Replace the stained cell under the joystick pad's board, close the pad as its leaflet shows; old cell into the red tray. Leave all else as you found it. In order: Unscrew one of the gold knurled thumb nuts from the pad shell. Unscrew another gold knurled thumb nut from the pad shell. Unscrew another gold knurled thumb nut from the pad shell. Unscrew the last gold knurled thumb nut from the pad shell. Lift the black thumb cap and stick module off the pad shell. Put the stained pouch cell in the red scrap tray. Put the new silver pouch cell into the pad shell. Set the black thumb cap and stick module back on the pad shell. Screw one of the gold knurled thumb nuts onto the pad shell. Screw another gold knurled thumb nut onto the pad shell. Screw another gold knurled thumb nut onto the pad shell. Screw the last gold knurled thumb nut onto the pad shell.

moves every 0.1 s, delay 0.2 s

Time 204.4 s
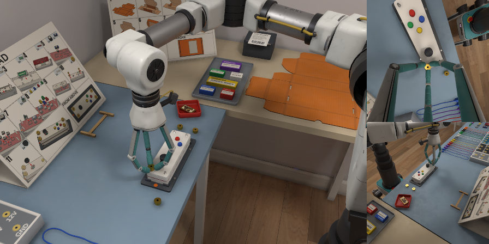C538 R479655401500600500515500401012t500487698i511504699m489507699e533576471

R500499499500509500500t500507498i485501496
Rt500508497i485501495m510488495
hold
Rm510487495
Rt500506498i489500497m507490496
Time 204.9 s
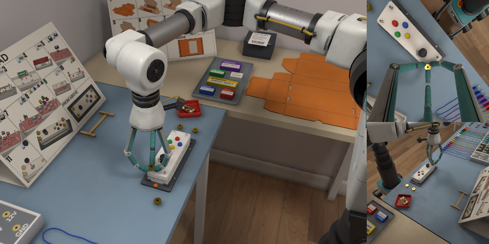C538 R479655401500600500491500400012t500488698i511505699m489507699e533576471

Rt500502500i496500499m503497499
R500497498500498500500t500499500i501500500m499500500
R501491498500488500500t500499500i501501500m499501500
R501484498500475500500i499501500m500499500
R502483495500457500500i499501500m499500500e500491499
R503486491500441501500t500498500i502502500m497501500
R504494484500430501500t500495500i505503500m495503500
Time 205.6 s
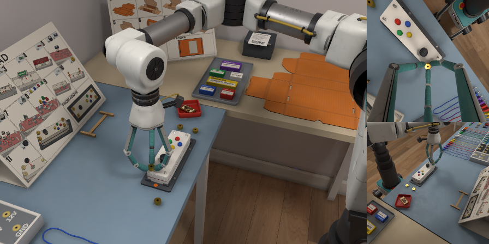C538 R479652401500600500512500401014t500486698i512505699m488507699e533574471

R505500479500424500500t500496501i504503500m497502500
R506504476501422500500t500496501i503503500m497502500
R506506475501421500500t500497501i502503501m497501501
R506507474500420501500
R506507474500420500500t500498500i502501500
